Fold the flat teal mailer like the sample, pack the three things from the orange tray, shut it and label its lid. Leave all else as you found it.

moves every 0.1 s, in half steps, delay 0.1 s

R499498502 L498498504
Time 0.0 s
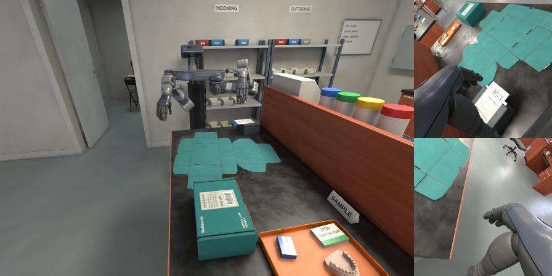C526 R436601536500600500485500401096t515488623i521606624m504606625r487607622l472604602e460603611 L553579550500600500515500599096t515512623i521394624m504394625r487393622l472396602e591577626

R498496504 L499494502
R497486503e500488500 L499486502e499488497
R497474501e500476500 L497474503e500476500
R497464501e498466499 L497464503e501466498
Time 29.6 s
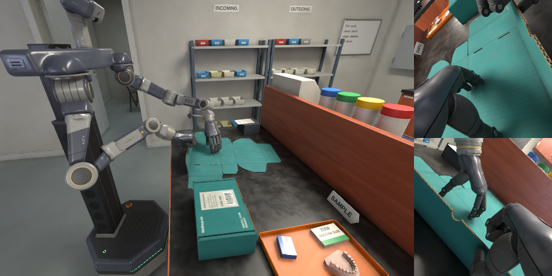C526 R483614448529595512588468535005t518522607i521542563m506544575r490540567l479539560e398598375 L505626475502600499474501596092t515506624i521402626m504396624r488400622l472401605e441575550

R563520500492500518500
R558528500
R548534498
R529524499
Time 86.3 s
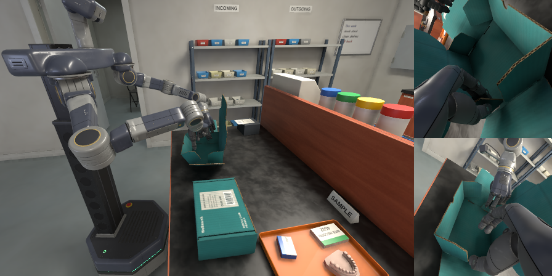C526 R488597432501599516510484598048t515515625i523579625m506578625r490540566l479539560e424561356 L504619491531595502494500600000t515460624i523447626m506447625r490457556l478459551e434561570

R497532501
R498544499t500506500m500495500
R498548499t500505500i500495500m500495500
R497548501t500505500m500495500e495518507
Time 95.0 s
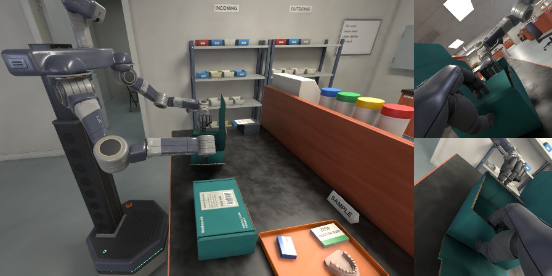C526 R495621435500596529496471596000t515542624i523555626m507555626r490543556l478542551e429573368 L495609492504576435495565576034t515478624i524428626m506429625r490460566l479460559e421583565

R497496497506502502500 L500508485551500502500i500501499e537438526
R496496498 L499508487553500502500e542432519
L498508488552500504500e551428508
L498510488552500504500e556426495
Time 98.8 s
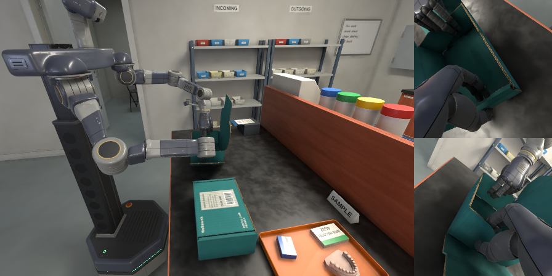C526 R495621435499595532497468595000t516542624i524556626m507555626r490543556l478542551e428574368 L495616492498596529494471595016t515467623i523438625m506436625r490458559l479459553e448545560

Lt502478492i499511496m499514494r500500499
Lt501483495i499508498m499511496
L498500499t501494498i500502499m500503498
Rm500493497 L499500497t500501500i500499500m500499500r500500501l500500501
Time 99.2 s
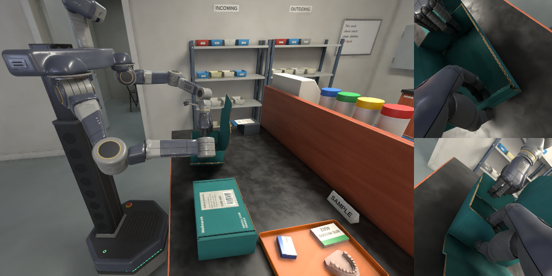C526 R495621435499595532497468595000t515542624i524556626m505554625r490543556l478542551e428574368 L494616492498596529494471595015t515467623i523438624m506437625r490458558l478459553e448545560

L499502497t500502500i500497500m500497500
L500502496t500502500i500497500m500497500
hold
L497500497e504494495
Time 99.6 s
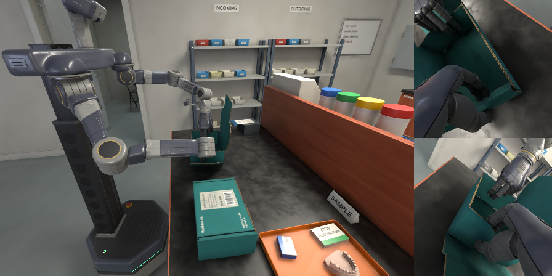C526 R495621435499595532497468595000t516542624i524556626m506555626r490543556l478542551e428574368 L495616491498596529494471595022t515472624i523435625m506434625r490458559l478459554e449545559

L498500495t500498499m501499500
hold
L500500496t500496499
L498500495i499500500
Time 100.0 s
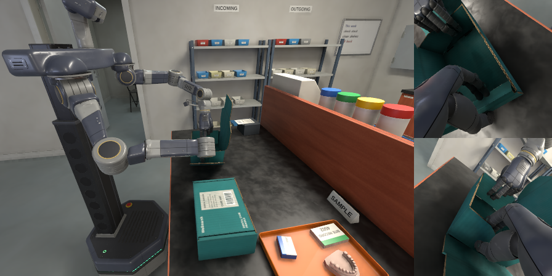C526 R495621435499595532498468595000t516542624i524556626m506555626r490543556l478542551e428574368 L495616490498596529494471595025t515474624i523434625m507432624r490458559l478459554e449544559

Lt501495499
hold
L498498499t501494498m499500500
Lt501493498
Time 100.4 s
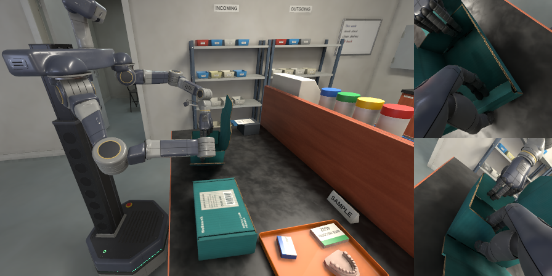C526 R495621435499595532497468595000t515542624i524556626m506555626r490543556l478542551e428574368 L495616490498596529494471595025t515474624i522434625m507432624r490458559l478459554e449544558

Lt500497500i501497501m499498501r500501502l501501502
Lt501489498i501504500m500505499r500502505l501501505
L499500502t502478493i500511497m500511496r500501503l501501502
L498500504t503469488i498516495m499516494r500499498l500499498
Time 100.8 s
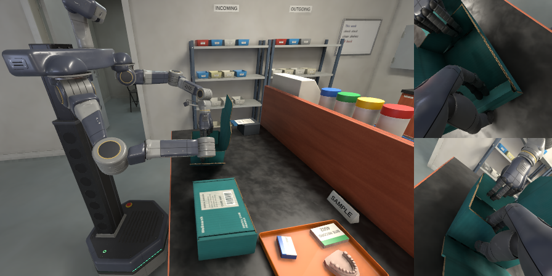C526 R495621435499595532497468595000t515542624i524555626m506555626r490543556l478542551e428574368 L495616490498596529494471595025t515472624i523433625m506431625r490459561l479460556e449544558

L496498505t503473489m499513495r500500497l501500498
L496498505t503473489i498513496m499514495r500500497l501499498
L498498506t503476490i499514496m500514495r500499497l500499498
Lt503476490i499515495r500499497l500500498
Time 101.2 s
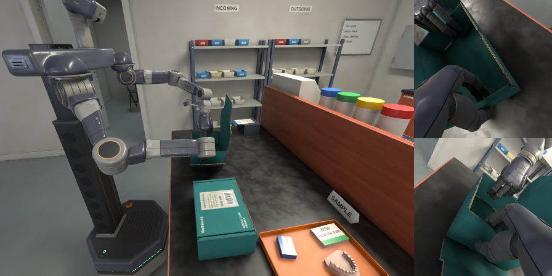C526 R495621435499595532497468595000t515542624i524555625m506555626r490543556l478542551e428574368 L494616490498596529494471595012t515464622i522438624m506436624r490459560l479460555e449544559

L498500506t503475489i499516494m499516493l500500498
L498500506t503474489r500499498l500499498
L498500506
Ri498492497 L498498506
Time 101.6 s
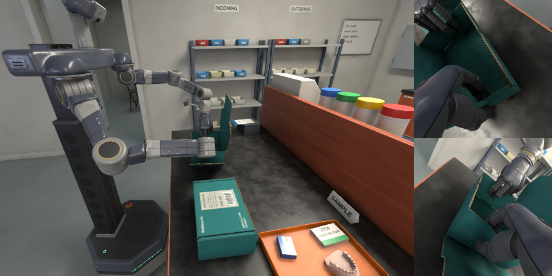C526 R495621435499595532497468595000t515542624i524555625m506555626r490543556l478542551e428574368 L494616491498596529494471595010t515464623i524440624m506438624r490458557l478459552e448545560

hold
hold
L497500501500500500500
L498502504487500499500t502478492i497513496m500513495r499499499
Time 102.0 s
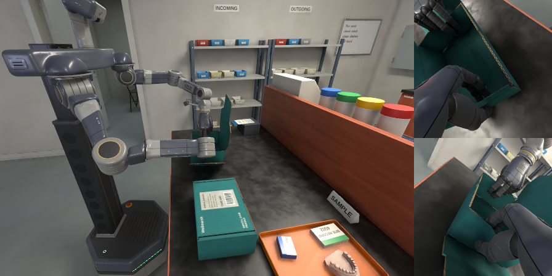C526 R495621435499595532497468595000t515542624i524555626m506555626r490543556l478542551e428574368 L494616492498596529494471596010t515464623i524440624m506438624r490458556l478458551e448545560

L498502504475500498500t502482493i497511496m500511495
L498504506470500499500t501484495i498510497m500509497
L498508506470500499500t501486495i499509497m500507497e468540526
L498514504481498499500t501487496i499508497
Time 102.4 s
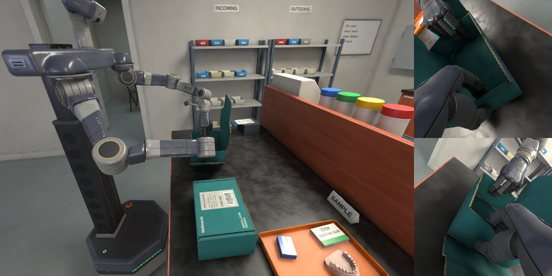C526 R495621435499595532498468595000t515542624i524555626m506555626r490543556l478542551e428574368 L494617492499599511494489599009t515464623i523440625m506440624r490457556l478458551e443551565

L499522502t501488496m500506498
L497528501m499504498
L498534504i500503499m499503499
L498542504
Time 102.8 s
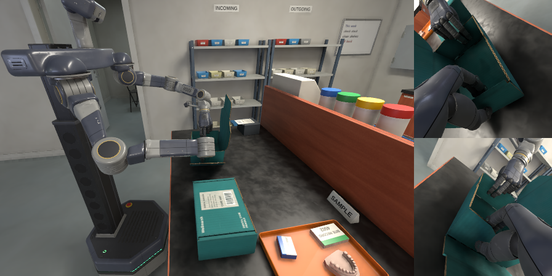C526 R495621435499595532498468595000t515542624i524555626m506555626r490543556l478542551e428574368 L494618492501600505493495600009t515466624i523442623m506441623r489457554l478458551e440555567

L498548506r500500502
L497548507
R501500503i498491496 Lt501485495
hold
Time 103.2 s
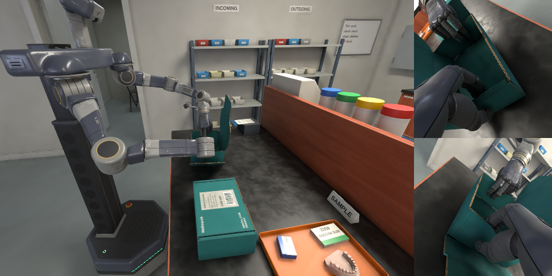C526 R495621434500595532498468595000t515542624i524555626m506555626r490543556l478542551e428574368 L495619491503600506493495600011t516468624i523443623m506442622r490457552l478458551e440555567

Lm500501500
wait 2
L494546508t501487496i499500500
Lt500489497m500499501
L494546510t500490498i500499501
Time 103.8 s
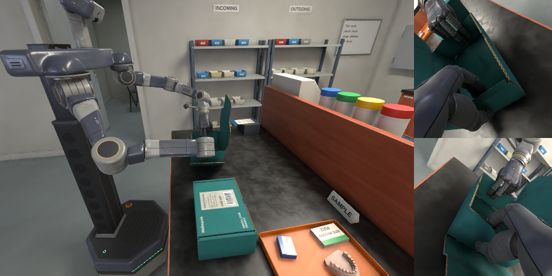C526 R495620434500595532498468595000t515542624i524555625m506555626r490543556l478542551e429574368 L495619491504600506494494600011t516469624i523443623m506442623r490458551l478458551e440555567

hold
Lt500490497i500499500m500499500
Lt500491497i500499500
hold
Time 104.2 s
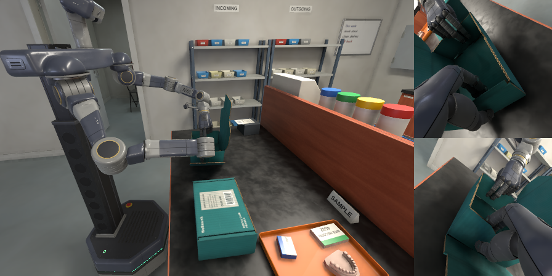C526 R495620434499595532498468595000t515542624i524555625m506555626r490543556l478542551e429574368 L495619491504600506494494600014t516470625i523441624m506441624r490458551l478458551e440556567

Lt500491498
hold
Lr500499506
L494538510502498510500t500495499r500500503
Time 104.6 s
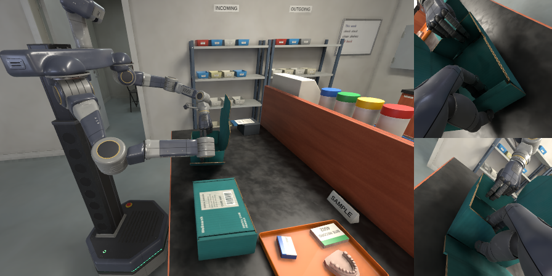C526 R495620434499595532498468595000t515542624i524555625m506555626r490543556l478542551e429574368 L495620491504600506494494600016t515471624i523440624m506440624r490458551l478458551e441556566

L495532507511498511500t500500499r500500501
L494526504515498511500t500502500i500498500m500498500r499500500
L496516505518498508500t500502500i500497500m500497500r500500501
L497504503519498506500t500502500i500496500m500496500e525472476
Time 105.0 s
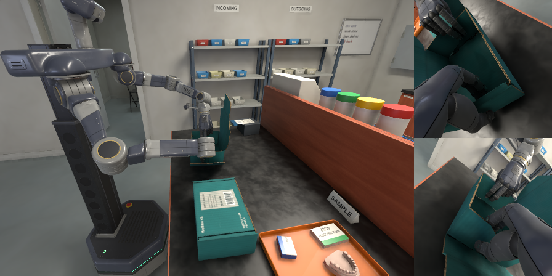C526 R495621434499595532497468595000t515542624i524555625m506555626r490543556l478542551e428574368 L495621490501599514494486599018t515473624i523440624m506440624r490458549l478458551e444553564

L496494498517498505500i500497500m500496500
L496488494518500503500i500497501m500497501r500501502l500501501
L497486492519500501500m500498501
L499484493519500501500i500499500
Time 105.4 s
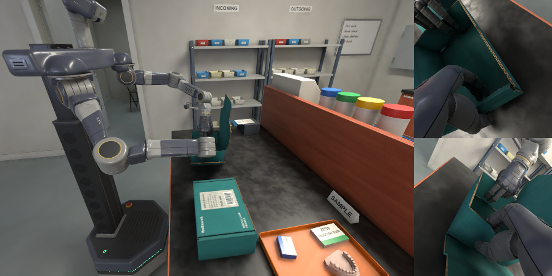C526 R495621435499595532497468595000t515542624i524555625m506555626r490543556l478542551e428574368 L495620491498596529494471595026t515475624i523435625m506434624r490458551l478459551e449547559

L499486493519500501500r500500501
L500490496514500502500t501499500r500500501
L499496497508500501500i500501500
hold
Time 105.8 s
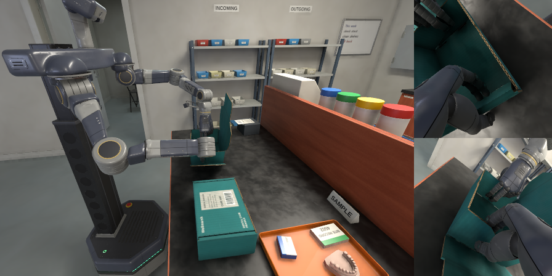C526 R495620435499595532497468595000t515542624i524555625m506555626r490543556l478542551e428574368 L495617490497591541494459591028t515476624i523433625m506433625r490459553l477459552e453542553

Rt500511496
Lm500501500
L497500501t501487497i500504499m500504499r500501512l501501507
L497498503t502475492i499510497m500510496r500500510l502501505
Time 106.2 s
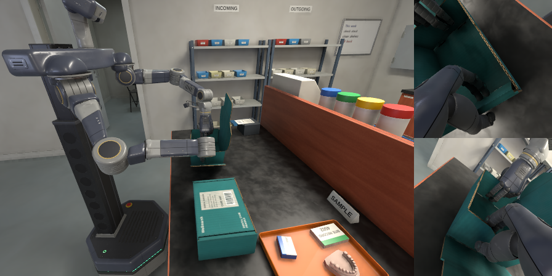C526 R495620435499595532497468595000t515541624i524555625m506555626r490543556l478542551e428574368 L495617490497591542494458590027t516476624i523434625m506434625r491459553l478459552e453541552

L497498503t503468488i498515495m500514494r499499505l501500501
L497498503t502476490i498514495m499513494r499499498
L498498504t502478491i499511496m499510496r500500497
L498498506t502478491i499510497m499509497r500499497l501499498
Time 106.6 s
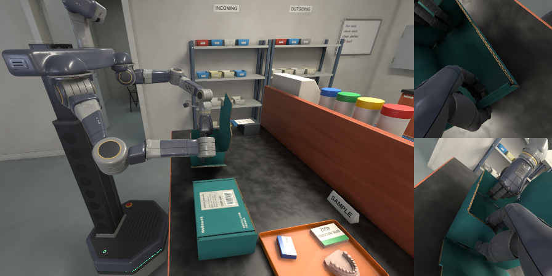C526 R495621435499595532497468595000t514541624i524554625m506555626r490543556l478542551e428574368 L494617490497590543495457590006t516463622i522442622m506442621r490458561l478460555e453541553

L498498506t502477490m500510497l501499498
L498496506t503475490i499511497m500511497r500499497l500499498
L500498506t503475489i499512496m500512496l500500498
L500498506r500499498l500499498
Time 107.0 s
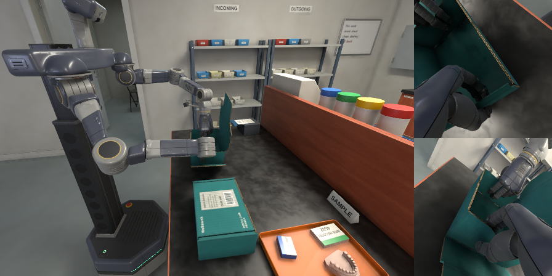C526 R495621435499595532497468595000t514541624i524554625m506555626r490543556l478542551e428574368 L494616491497591542495458590006t516463622i523443624m506442623r490457558l479459553e453541553

L498500506
Le501496498
hold
hold
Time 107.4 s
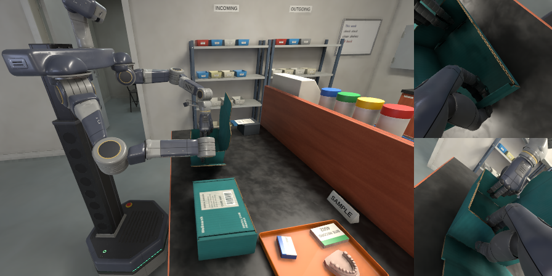C526 R495621435499595532498468595000t515541624i524555625m506554626r490543556l478542551e428574368 L495616492497591542494458591006t516464623i524443624m506442623r490456557l478458551e452541554

hold
L497502503481500499500t501479491i498509496m499509496r500501499
L497502507460500498500t500482493i498507497m499507497
L498500510450500496500t500483494i499505498m500505498e449554561
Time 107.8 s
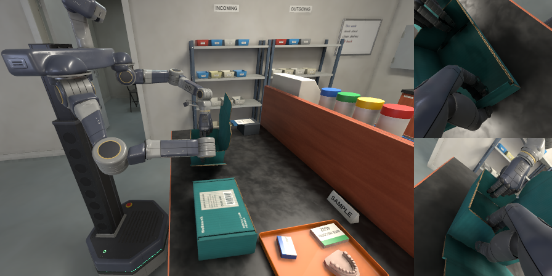C526 R495621434499595532498468595000t515541624i524555625m506554626r490543556l478542551e428574368 L494617492498595533495467594005t516465623i523445623m506445623r490456557l478458551e450543557

L500500511452498495500t500483494i500502500m500501500e446558551
L500506504468496498500t500484494i500500501m500499501
Rt502512496m500494497 L500514500m500499500
L500522500t500485495
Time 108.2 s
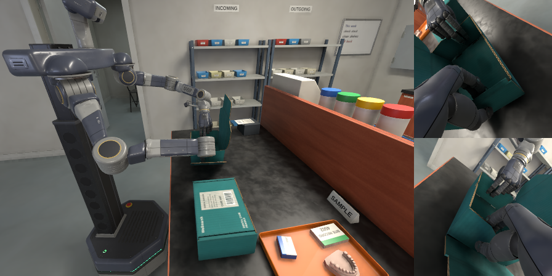C526 R495620435499595532498468595000t515541624i524555625m506554626r490543556l478542551e428574368 L494618492500600506494494600007t516467624i523445624m506445623r490456555l478458551e441554567

L500528500t500485495i500501499
L499536502t501484495m500501500
L498544504t501484495
L498542506
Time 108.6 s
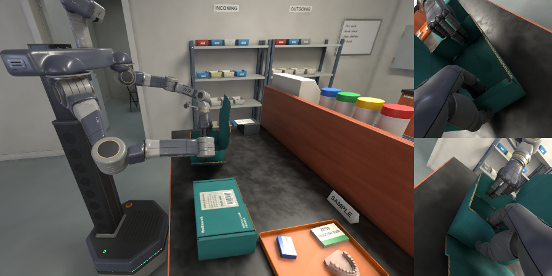C526 R495620435500595532498468595000t515542624i524556625m506554626r490543556l478542551e428574368 L495619491502600506494494600010t516470624i523445623m506445623r490457553l478458551e440555567

hold
hold
L497538507t500483495i499500500
R499502502 L497540507t500485496i500499500m500499500
Lt500487497i500498501m500498501
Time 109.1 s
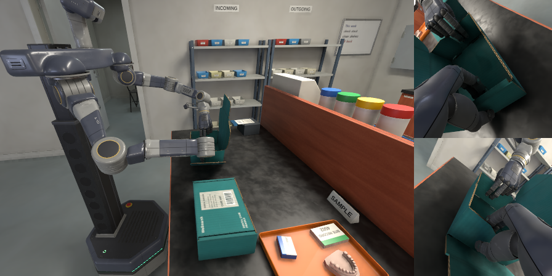C526 R495620434500595532498468595000t515542624i524556625m506555626r490543556l478542551e429574368 L495620491503600507494493600011t516471624i523445623m506445623r491457552l478458551e441556566

Lt500487497
Lt500488497i500498501m500498501
Lt500488497r499499505
Lt500488497
Lm500499500
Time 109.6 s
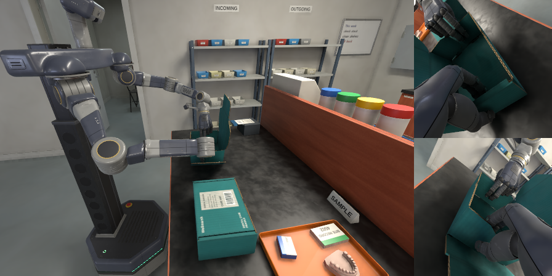C526 R495620434500595532498468595000t515542624i524556625m506555626r490543556l478542551e428574368 L495620491503600507494493600015t516473625i523443624m506442624r490458551l478458551e441556566

Lt500489497i500499500l500501501
Lr499499506
L496534509501498509500t500490498i500498500m500499500
L497526507507498509500t499495499i501495501m500495501r499498508l501501504
L497520503511498509500t499500499i501492501m500491501r500502513l502503505
L497512501512498507500t499502500i501492501m500491501r500502511l501501504e520482482
